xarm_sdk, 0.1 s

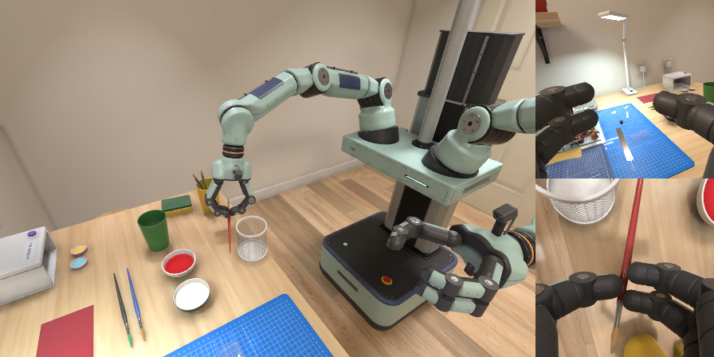R 848 -21 65, 23 18 -96, 95 -26 18, 1, tips 0 -14 158, 15 11 160, -15 9 159. L 738 451 255, 94 -34 5, -34 -94 -4, 57, tips 0 40 166, 15 -39 167, -15 -40 167. Camera 1072 600 582, -43 -74 -52, -86 50 0
right.set_servo_cartesian([848.4, -21.5, 64.7, 169.3, -13.3, 76.9])
right.set_gripper_position(7)
right.move_thumb(0.0, -13.7, 158.4)
right.move_index(15.2, 11.2, 159.8)
right.move_middle(-15.2, 8.9, 159.2)
left.set_servo_cartesian([737.6, 450.8, 254.6, -37.6, -86.4, -162.6])
left.set_gripper_position(320)
left.move_thumb(0.0, 40.3, 165.9)
left.move_index(15.2, -39.4, 167.3)
left.move_middle(-15.2, -39.6, 167.3)

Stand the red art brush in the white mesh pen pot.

right.set_servo_cartesian([851.8, -19.0, 113.6, 166.8, -11.6, 78.4])
right.set_gripper_position(0)
right.move_thumb(0.0, -9.7, 155.5)
right.move_index(15.2, 7.6, 158.2)
right.move_middle(-15.2, 6.9, 158.2)
left.set_servo_cartesian([737.4, 450.8, 254.6, -37.5, -86.4, -162.6])
left.move_thumb(0.0, 40.3, 165.1)
left.move_index(15.2, -39.1, 166.9)
left.move_middle(-15.2, -39.3, 166.9)
